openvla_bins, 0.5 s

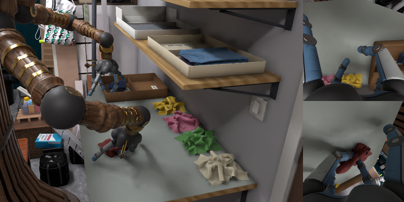R -152 219 1286, -38 57 73, -51 -79 35, 8, tips 0 -10 178, 118 0 175, 0 17 180, -120 0 175. L -252 -71 1634, -3 91 40, -84 -24 48, 44, tips 0 31 179, 145 0 159, 0 -32 179, -146 0 157. Camera 1552, 3 -91 -41

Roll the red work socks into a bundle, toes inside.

127 123 127 110 134 115 0 128 128 128 128 128 128 128 128 128 130 128 129 128 128 128 128 128 128 57 128 128 128 128 128 128 128 128 128 128 128 128
